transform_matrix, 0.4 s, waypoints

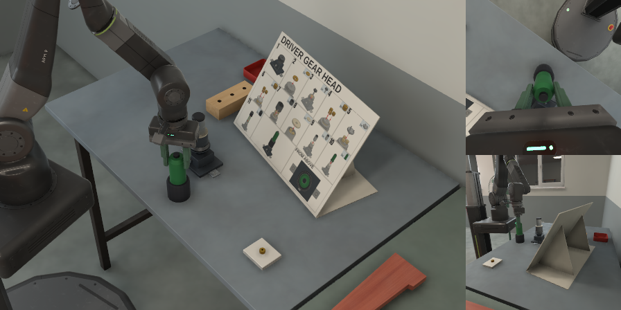R 314 -276 897, 0 0 -100, -39 92 0, 40. Base. Camera -607 -1080 2022, 61 42 -67, 57 -82 0
matrix: -0.922 -0.388 0.003 0.314 -0.388 0.922 -0.003 -0.276 -0.002 -0.004 -1.000 0.897; gripper: 0.040
base: 0.000 0.000 0.000

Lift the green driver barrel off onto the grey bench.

matrix: -0.922 -0.388 0.004 0.314 -0.388 0.922 -0.003 -0.276 -0.002 -0.004 -1.000 0.861; gripper: 0.030
